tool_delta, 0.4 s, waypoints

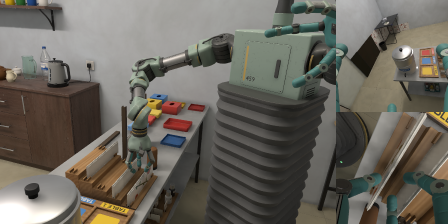R -93 582 927, 1 100 0, -94 0 34, 40, tips 0 -27 146, 25 14 147, -24 14 146. L 240 38 534, -96 29 -4, -9 -15 98, 142, tips 0 82 147, 71 -41 147, -71 -41 147. Base. Camera 694, 1 34 94, 100 -4 0

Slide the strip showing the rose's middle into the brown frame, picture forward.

R502499509500500498499t500501500i498499500m501499500 L500500500500500500500 B500500500
